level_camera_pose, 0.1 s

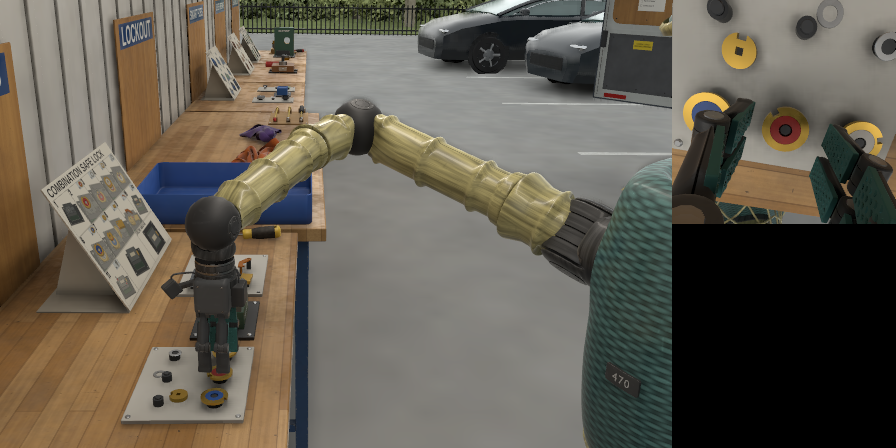R -187 597 1038, 0 100 0, 7 0 100, 59. Base. Camera 660, 1 33 94, 100 -2 0
R453649510500600500507500600059 B500500500

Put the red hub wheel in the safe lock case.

R453650510500600500507500600058
